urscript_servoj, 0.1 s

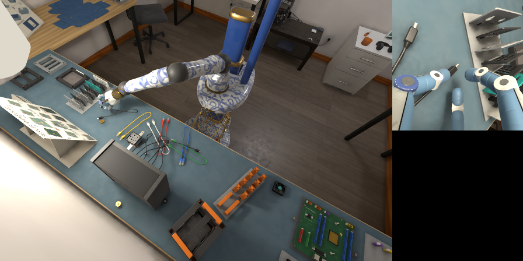R joints 17 69 -48 78 73 12 39, 512 -565 43, 23 -69 -69, -71 -60 37, 26, tips 0 -21 146, 18 10 147, -18 11 146. Torso joints 514. Base. Camera 937 221 953, -49 -18 -85, -45 89 7
servoj([0.3001, 1.2036, -0.8436, 1.3612, 1.2802, 0.2081, 0.6753])
rq_move(209)
set_thumb([0.000, -0.021, 0.146])
set_index([0.018, 0.010, 0.147])
set_middle([-0.018, 0.011, 0.146])
set_torso([0.514])
set_base([0.000, 0.000, 0.0000])

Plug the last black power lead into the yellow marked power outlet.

servoj([0.3115, 1.2735, -0.8773, 1.2854, 1.2673, 0.2348, 0.7461])
set_thumb([0.000, -0.021, 0.147])
set_index([0.017, 0.010, 0.146])
set_middle([-0.019, 0.011, 0.147])
